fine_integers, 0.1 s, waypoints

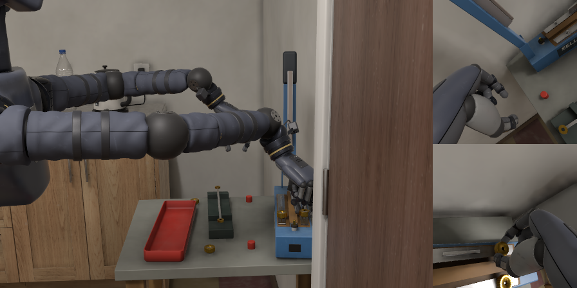R 719 -70 81, -3 2 -100, 70 -71 -4, 7, tips 15 32 124, 15 65 125, 7 43 65, -10 41 58, -21 40 53. L 621 276 152, 0 0 -100, -97 24 0, 19, tips 15 -23 125, 15 -70 126, 6 -43 74, -10 -41 66, -22 -39 59. Base. Camera 374 -1163 525, 13 96 -24, 99 -14 -2
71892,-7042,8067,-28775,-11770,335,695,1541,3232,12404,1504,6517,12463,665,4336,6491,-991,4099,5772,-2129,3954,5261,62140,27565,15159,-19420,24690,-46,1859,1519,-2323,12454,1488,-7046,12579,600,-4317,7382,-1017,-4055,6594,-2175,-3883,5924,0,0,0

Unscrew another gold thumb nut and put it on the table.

71930,-7147,8246,-24854,-18744,345,0,1638,4631,12002,1656,5402,12166,662,4333,6394,-1008,4117,5788,-2134,4068,5138,62097,27495,15193,-19418,24685,-41,1871,1501,-2320,12454,1461,-7007,12574,595,-4341,7395,-1021,-4069,6525,-2119,-3917,5936,-12,0,-3
